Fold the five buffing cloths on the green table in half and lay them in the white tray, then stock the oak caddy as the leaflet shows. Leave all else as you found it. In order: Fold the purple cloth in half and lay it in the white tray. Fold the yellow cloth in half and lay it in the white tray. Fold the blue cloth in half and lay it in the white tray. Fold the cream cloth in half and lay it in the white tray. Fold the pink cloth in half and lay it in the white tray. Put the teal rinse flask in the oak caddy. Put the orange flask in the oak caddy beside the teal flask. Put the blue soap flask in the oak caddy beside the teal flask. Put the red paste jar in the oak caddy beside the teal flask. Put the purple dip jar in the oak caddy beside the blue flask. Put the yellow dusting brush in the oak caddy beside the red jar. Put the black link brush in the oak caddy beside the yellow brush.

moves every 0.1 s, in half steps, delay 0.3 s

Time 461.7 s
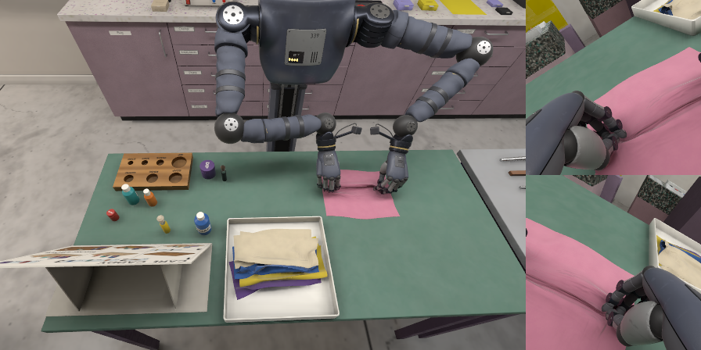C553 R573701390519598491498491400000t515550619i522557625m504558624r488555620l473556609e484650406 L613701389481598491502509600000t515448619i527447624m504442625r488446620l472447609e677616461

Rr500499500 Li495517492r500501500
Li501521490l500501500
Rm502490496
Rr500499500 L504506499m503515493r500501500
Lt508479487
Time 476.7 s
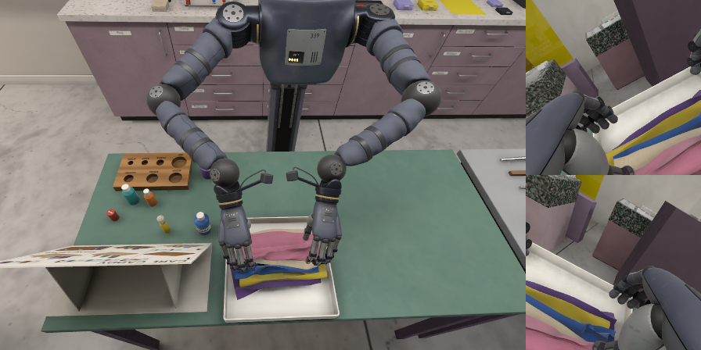C553 R501677320522595478504476403060t515510624i521584625m504584625r487585622l473587610e437633416 L540678323480595476496524597060t515490624i521416626m504416625r488415621l472413610e614616402

hold
L502500500l501501501
hold
R501496504 L499502504498500500500l501500500
R498490508 L496506509494500499500l500499500
R495484513 L494514517490500498500
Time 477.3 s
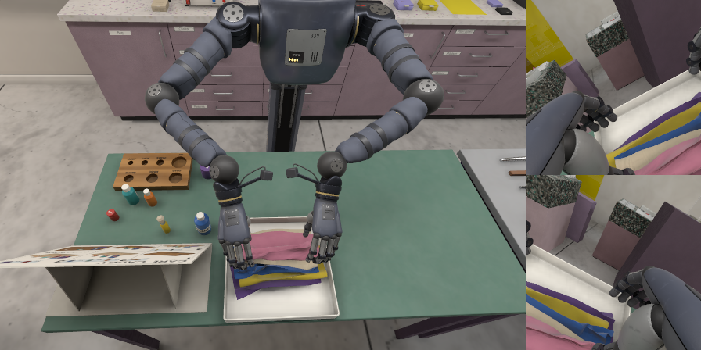C553 R501676320522595478504476403065t515507624i521587625m504587625r487587622l473588610e436632416 L540676324480595476496524597065t515493625i521413626m504413625r488413621l472411609e615615402

R495476521 L491520523488500497500
R494472525e479482512 L490524527486500497500
R494470529 L490526527484500499500
R493470531 L495526521484500499500e499526504
R495470534500500500500 L498528518486500499500e499524504
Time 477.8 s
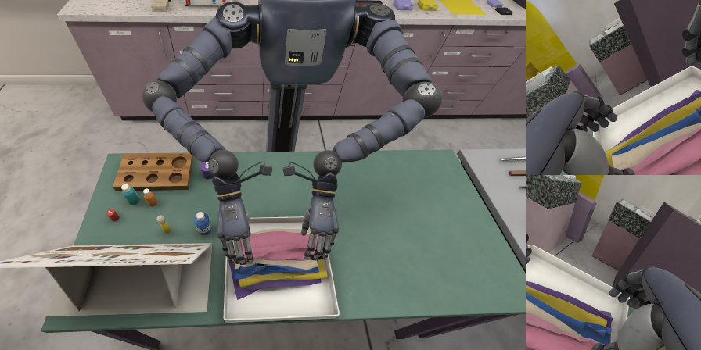C553 R500673323522595478504476403065t515507624i521587625m504587625r487587622l473588610e433631418 L539679327482594470496530595065t515493624i521413626m504413625r488413621l473411609e615618403

R497472534 L499528516488500499500e501528506
R495474532 L499530514490500500500e497528505
R496478528 L501526506492500500500
R497482524 L500524500492500500500
R498486520 L500520492492500500500
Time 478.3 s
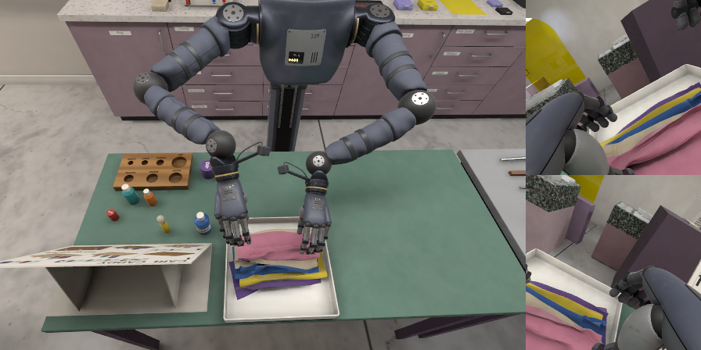C553 R498665332522595477504476403065t515507624i521587625m504587625r487587622l473588610e427627422 L538686332483589457497543590065t515493624i521413626m504413625r488412621l473411609e616625404

R499490514 L501516484494500499500
L502508480
L501502478
L501496478
L501494478
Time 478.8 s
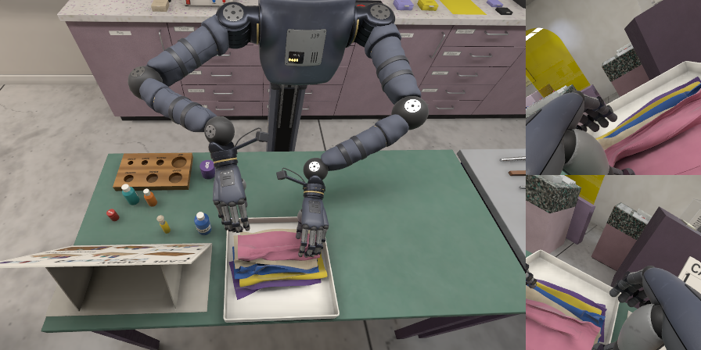C553 R497660338522595477504476403065t515507624i521587625m504587625r487587622l473588610e424625425 L538692331483585451497550587065t515493624i521413626m504413625r488412621l473411609e614631405

L502492480e491492496
L502492482e493490496
R500500502 L501488486e497492497
L501484488e495490495
L501482486
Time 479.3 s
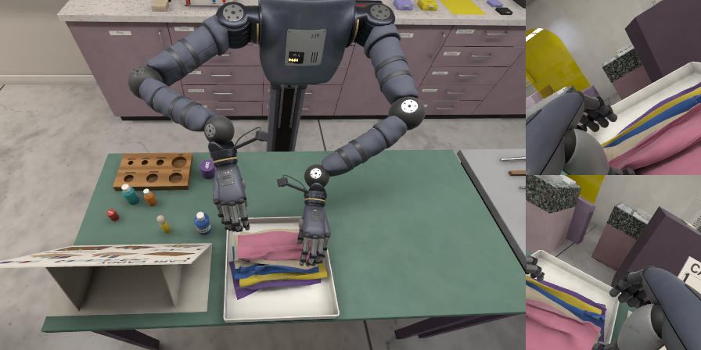C553 R497660338522595478504476403065t515507624i521587625m504587625r487587622l473588610e424625425 L538691325483585451497549587065t515493624i521413626m504413625r488412621l473411609e611631405

L499484485
L500486484
L501488484
L501492484
L502494482
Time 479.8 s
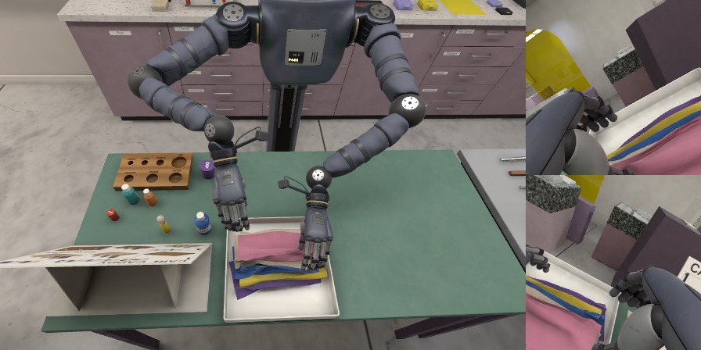C553 R497660338522595478504476403065t515507624i521587625m504587625r487587622l473588610e424625425 L538688321483585451497550587065t515493624i521413626m504413625r488412621l473411609e610628404

L502494480
L500496480
L500498480
L500498480
L502496480
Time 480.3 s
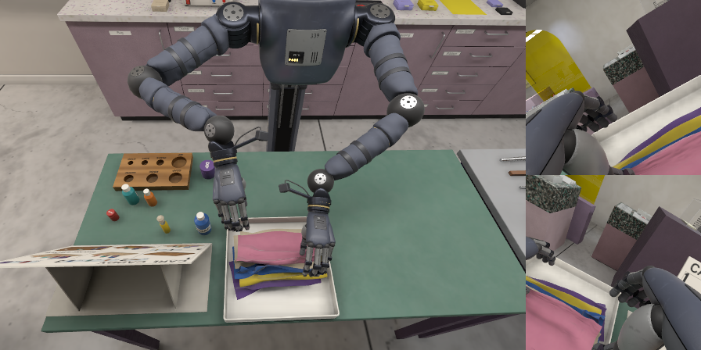C553 R497660338522595478504476403065t515507624i521587625m504587625r487587622l473588610e424625425 L539685316483585451497550587065t515493624i521413626m504413625r488412621l473411609e608627403

L502494482
L501488488e493486496
L499480494502500500500
L500474498506500501500
L502474498508500502500
